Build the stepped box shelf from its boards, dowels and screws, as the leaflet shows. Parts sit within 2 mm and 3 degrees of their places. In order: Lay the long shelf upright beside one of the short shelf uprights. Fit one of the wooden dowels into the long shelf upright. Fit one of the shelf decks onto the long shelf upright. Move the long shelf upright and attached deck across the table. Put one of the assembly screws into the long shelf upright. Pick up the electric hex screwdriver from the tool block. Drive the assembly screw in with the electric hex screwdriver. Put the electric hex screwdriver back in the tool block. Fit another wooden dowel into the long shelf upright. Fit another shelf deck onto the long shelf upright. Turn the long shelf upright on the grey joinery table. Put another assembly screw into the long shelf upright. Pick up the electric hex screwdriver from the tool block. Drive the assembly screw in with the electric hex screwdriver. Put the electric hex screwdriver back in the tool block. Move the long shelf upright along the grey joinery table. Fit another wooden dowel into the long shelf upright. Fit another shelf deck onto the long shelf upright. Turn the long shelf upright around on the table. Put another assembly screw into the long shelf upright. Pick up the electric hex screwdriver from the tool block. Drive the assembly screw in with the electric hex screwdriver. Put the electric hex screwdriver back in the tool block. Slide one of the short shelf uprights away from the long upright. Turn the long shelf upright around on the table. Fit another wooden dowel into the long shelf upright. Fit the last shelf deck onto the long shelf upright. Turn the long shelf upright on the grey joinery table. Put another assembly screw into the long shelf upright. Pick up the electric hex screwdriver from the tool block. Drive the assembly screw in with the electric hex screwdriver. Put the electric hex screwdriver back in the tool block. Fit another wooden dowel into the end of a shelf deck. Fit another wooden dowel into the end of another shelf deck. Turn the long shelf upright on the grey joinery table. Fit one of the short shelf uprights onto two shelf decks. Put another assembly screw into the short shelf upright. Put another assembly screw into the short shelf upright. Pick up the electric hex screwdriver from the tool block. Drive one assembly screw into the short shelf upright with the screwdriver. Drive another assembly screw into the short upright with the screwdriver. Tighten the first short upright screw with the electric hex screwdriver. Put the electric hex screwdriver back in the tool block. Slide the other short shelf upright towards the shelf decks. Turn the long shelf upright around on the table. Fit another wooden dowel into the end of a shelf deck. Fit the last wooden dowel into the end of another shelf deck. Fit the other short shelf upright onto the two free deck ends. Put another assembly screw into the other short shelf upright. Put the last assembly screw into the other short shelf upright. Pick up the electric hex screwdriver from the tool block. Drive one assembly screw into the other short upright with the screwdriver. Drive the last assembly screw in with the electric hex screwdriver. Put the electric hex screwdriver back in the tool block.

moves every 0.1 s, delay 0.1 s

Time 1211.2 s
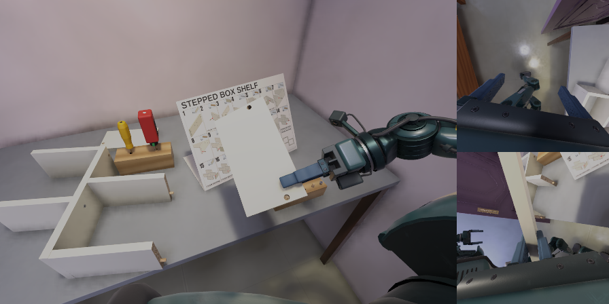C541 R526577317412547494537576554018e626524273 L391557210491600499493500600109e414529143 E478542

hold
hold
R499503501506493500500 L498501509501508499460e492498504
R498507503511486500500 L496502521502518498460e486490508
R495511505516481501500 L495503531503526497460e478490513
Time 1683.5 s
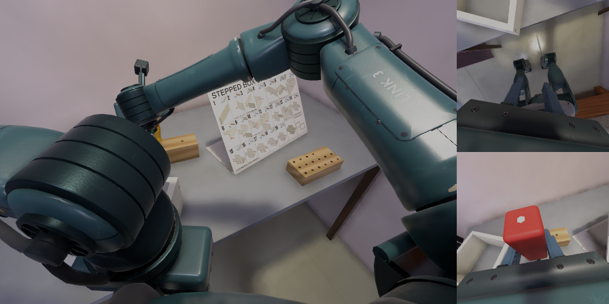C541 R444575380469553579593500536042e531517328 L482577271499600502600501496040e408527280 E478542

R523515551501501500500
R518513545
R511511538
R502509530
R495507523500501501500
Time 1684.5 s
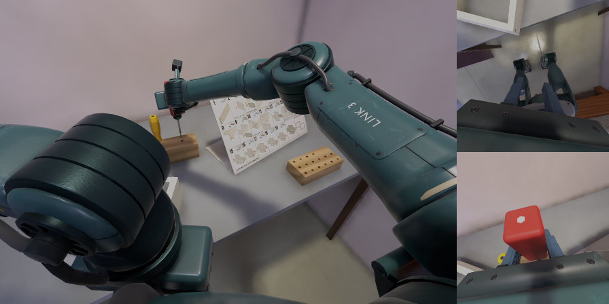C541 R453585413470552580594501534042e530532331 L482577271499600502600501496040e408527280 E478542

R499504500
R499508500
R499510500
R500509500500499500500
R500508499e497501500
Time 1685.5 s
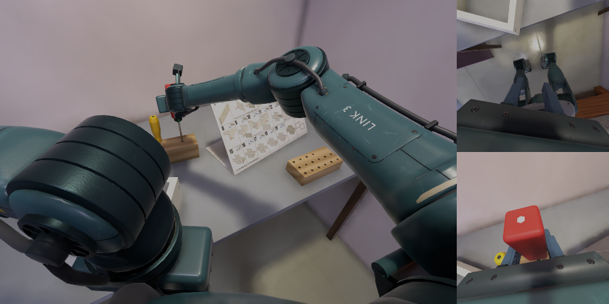C541 R453588413470551580594500535042e528533331 L482577272499600502600501496040e408527280 E478542

R497507498
R496506496
R497505496
R501505497
R503505498
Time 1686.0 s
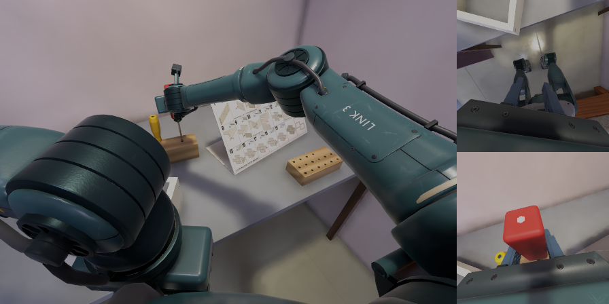C541 R453588413471551581594499535042e528533330 L482577271499600502600501496040e408527280 E478542

R503505499
hold
hold
hold
hold
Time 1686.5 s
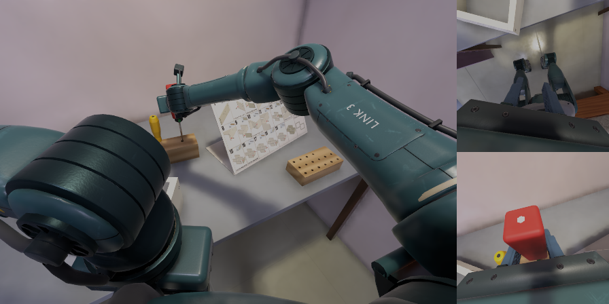C541 R454588413470551580594500535042e530533331 L482577272499600502600501496040e408527280 E478542

R498505502
R497505505
R495505504
R493505501
hold
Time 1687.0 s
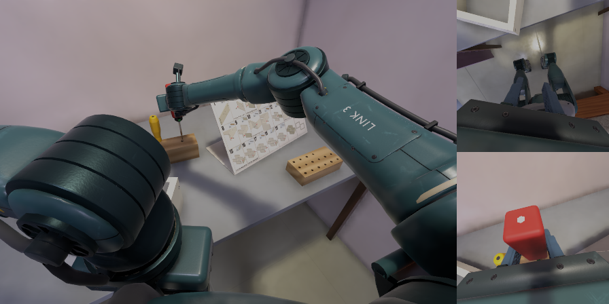C541 R453588414471552580594500535042e528534330 L482577272499600502600501496040e408527280 E478542

hold
hold
hold
R498505499
R496505497
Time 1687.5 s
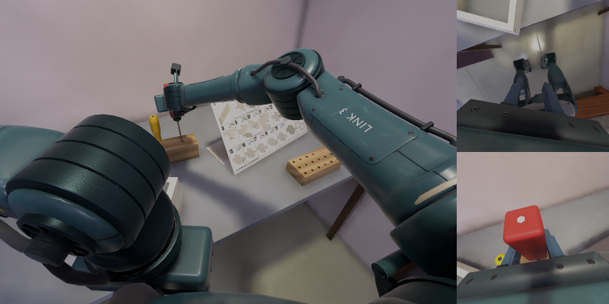C541 R452588414471552580594499535042e527534330 L482577272499600502600501496040e408527280 E478542

R495505494
R497505492
R501505492
R505505494
R507505496
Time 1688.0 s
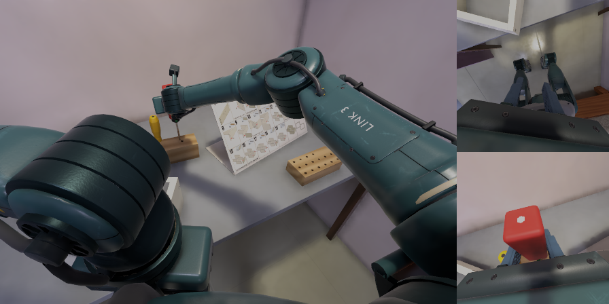C541 R451588412470551581594500535042e528533330 L482577271499600502600501496040e408527280 E478542

R508505499
R508505502
R506505502
hold
hold
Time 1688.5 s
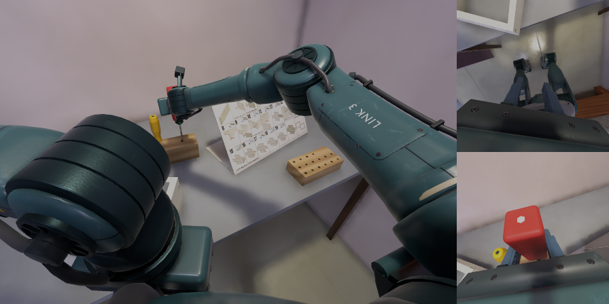C541 R454589411470552580594501535042e531533331 L482577271499600501600501496040e408527280 E478542

hold
R500500500
R499501500
R498501500
R497501499
hold
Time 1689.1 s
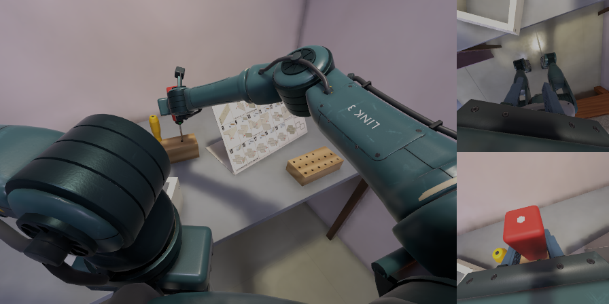C541 R454590411470552580594501535042e530533331 L482577271499600501600501496040e408527280 E478542

R498501499
hold
hold
R500506500
R501512501
R501522501
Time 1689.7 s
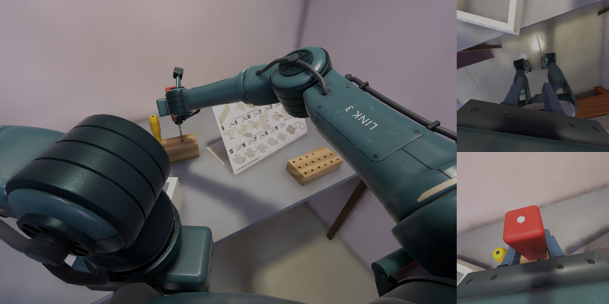C541 R453590411470552580594500535042e530534331 L482577272499600502600501496040e408527280 E478542

R501532501
R499526503
R501513500
R501509500e496505498
R500511500
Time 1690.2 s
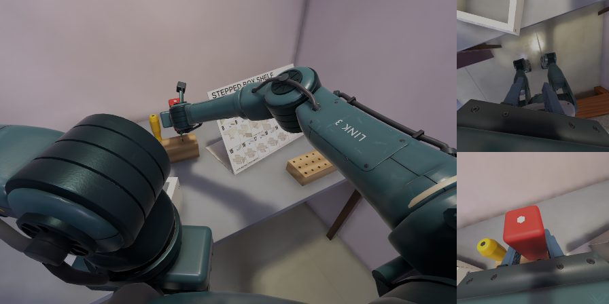C541 R454601411470553580594501535042e528541330 L482577271499600501600501496040e408527280 E478542

R500506500
hold
hold
hold
R500501500500500500528
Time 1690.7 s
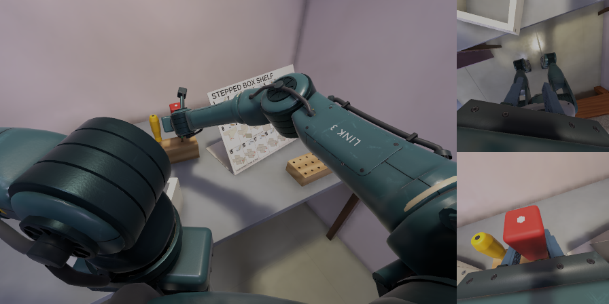C541 R454604411470552580594501535042e527543330 L482577271499600501600501496040e408527280 E478542

hold
R500501500
R500500500
hold
hold
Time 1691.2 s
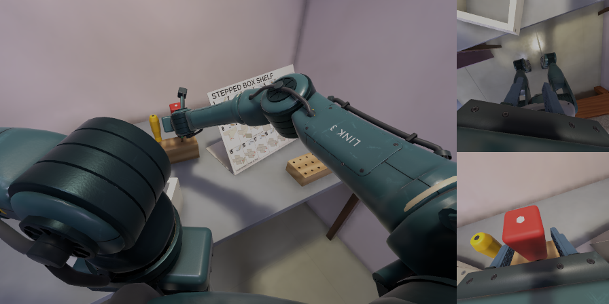C541 R454604412470552580594501535070e527543330 L482577271499600502600501496040e408527280 E478542

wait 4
R502500494
R506500484
R509499476
R509498472
R510496468e519484504 Le500501500
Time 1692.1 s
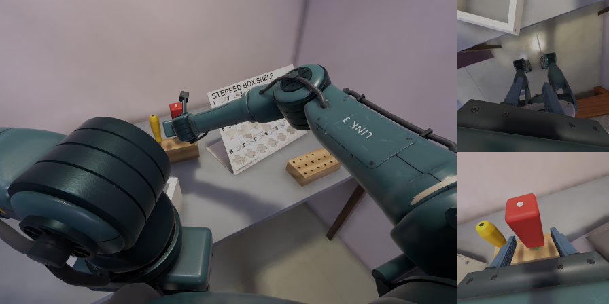C541 R457604404470552580594500535070e532540332 L482577271499600501600501496040e408527280 E478542

R512492464e521480503
R513489465e520481502
R511489470
R507493480
R502498491
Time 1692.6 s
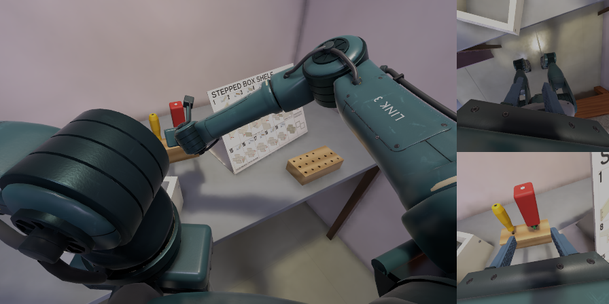C541 R463598387470552580594500535070e542530333 L482576272499600502600501496040e408526280 E478542

hold
R500500500
hold
Le500489498
L500500500500501500500e500476495
Le500466491
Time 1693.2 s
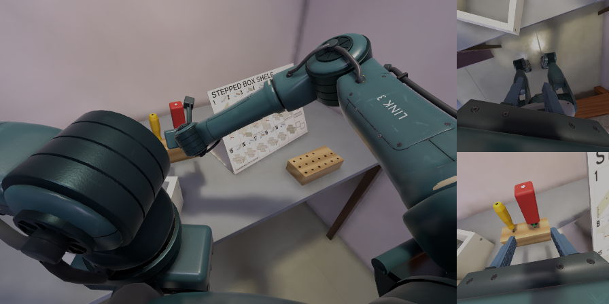C541 R463598386470552580594500535070e543530333 L482576271499600501600501496040e408525280 E478542

Le502464490
Le503465488
L500500500500500500500e506456485
Le508460485
Le506474489
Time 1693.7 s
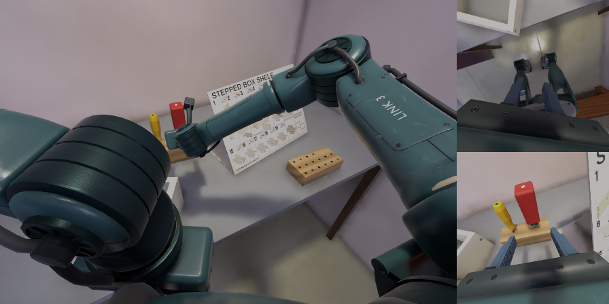C541 R463599386470552580594500535070e543530333 L482577272499600502600501496040e409507274 E478542

hold
hold
hold
R506490493 L487501500500500500510
R514480485 L471502499
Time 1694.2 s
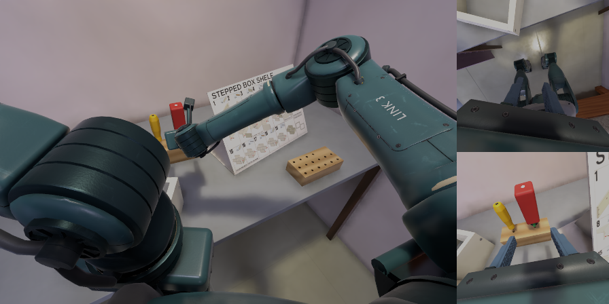C541 R463599386470552580594500535070e543530333 L482577271499600502600501495040e411500272 E478542

R521471477 L457499498
R526468471e529473495 L449495499
R530470467e532474493 L447489498500500501500
R530476466e532481493 L447483497
R526484472e527488494 L448479495
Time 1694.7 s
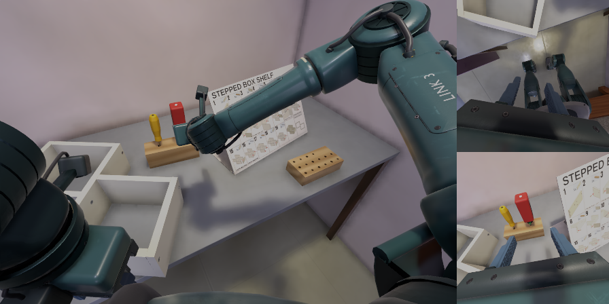C541 R475585373470552580594500535070e557519332 L460575270499600501600501495050e388505254 E478542

R519491479e518492495 L449479492
R510497488 L448483489
R504499496 L447490487500500501500
L447499486
L450506485
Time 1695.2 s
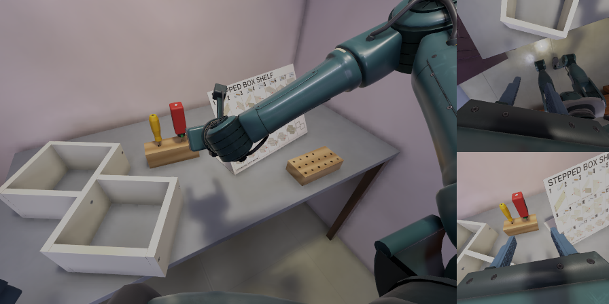C541 R484580363470552580594500535070e566515330 L435566266500600502600500495050e372516221 E478542

L460508487
L471508491
L485505496
L495501499500499501500
hold
